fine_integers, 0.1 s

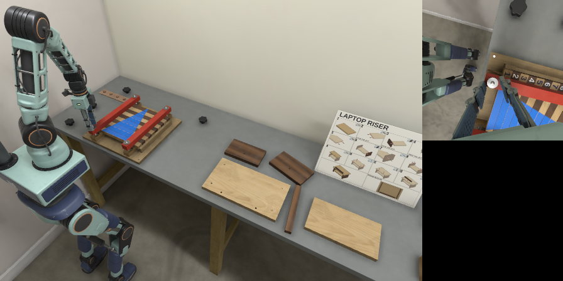R 306 105 111, -1 0 -100, 87 50 -1, 38. Base. Camera -329 -909 991, 64 34 -68, 49 -87 2
30634,10519,11143,-15694,-27189,107,3796,0,0,0

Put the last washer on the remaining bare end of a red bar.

30887,12332,13374,-15576,-27280,95,5783,5,3,0
